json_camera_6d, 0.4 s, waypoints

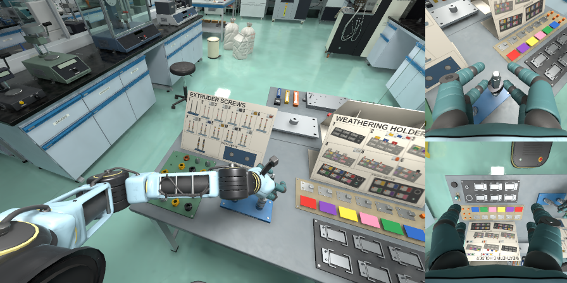R 502 124 232, 0 70 72, -95 -23 22, 112, tips 19 -66 131, 19 66 131, -19 66 131, -19 -66 131. L 193 130 563, 66 15 74, 52 61 -60, 36, tips 19 26 132, 19 -26 131, -19 -21 133, -19 20 133. Base. Head 19 46. Camera 686, 0 -70 -72
{"right": {"position": [0.502, 0.124, 0.232], "rotation": [-0.322, 0.679, -0.660, -0.947, -0.232, 0.223], "gripper": 0.112, "thumb": [0.019, -0.066, 0.131], "index": [0.019, 0.066, 0.131], "middle": [-0.019, 0.066, 0.131], "ring": [-0.019, -0.066, 0.131]}, "left": {"position": [0.193, 0.130, 0.563], "rotation": [0.538, -0.778, -0.323, 0.523, 0.609, -0.596], "gripper": 0.036, "thumb": [0.019, 0.026, 0.132], "index": [0.019, -0.026, 0.131], "middle": [-0.019, -0.021, 0.133], "ring": [-0.019, 0.020, 0.133]}, "base": [0.000, 0.000, 0.000], "head": [0.329, 0.801]}

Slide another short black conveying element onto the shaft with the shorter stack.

{"right": {"position": [0.503, 0.124, 0.233], "rotation": [-0.322, 0.679, -0.660, -0.947, -0.231, 0.224], "gripper": 0.112, "thumb": [0.019, -0.066, 0.131], "index": [0.019, 0.066, 0.131], "middle": [-0.019, 0.066, 0.131], "ring": [-0.019, -0.066, 0.131]}, "left": {"position": [0.192, 0.176, 0.609], "rotation": [0.477, -0.785, -0.395, 0.517, 0.614, -0.597], "gripper": 0.036, "thumb": [0.019, 0.026, 0.132], "index": [0.019, -0.027, 0.132], "middle": [-0.019, -0.011, 0.131], "ring": [-0.019, 0.009, 0.129]}, "base": [0.000, 0.000, 0.000], "head": [0.329, 0.801]}
